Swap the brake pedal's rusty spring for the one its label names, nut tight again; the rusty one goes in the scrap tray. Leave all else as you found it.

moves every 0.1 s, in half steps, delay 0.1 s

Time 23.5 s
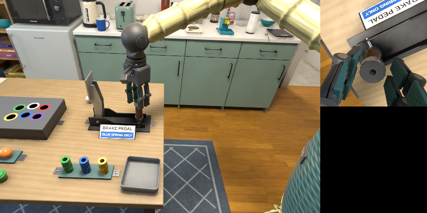C537 R483609402500600500434500575046e582522460

R499504502500604500500
R497502501500604500500e510464491
R497502501500602500500
R496502501500602500500
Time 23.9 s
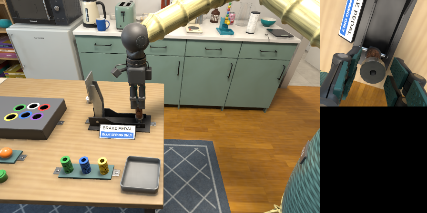C537 R483609402500600500507500600046e581516458

R497504501500604500500
R498504499500604500500
R497502501500604500500
R497502501500606500500
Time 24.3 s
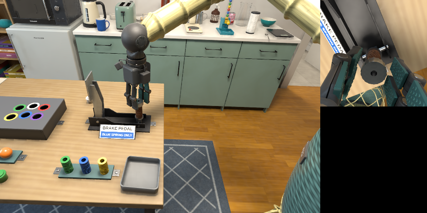C537 R483609402500600500574500567046e580510454

R498502499500608500500e505452479
R498504499500610500500
R497504501501610498500
R497502501501608498500
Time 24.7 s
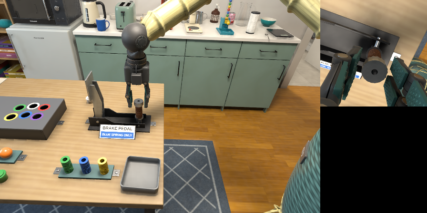C537 R483609402499600500600501503046e579502449

R496502501500602500460
R497502501500568500460
R497502501500526500460
R495502502500466500490
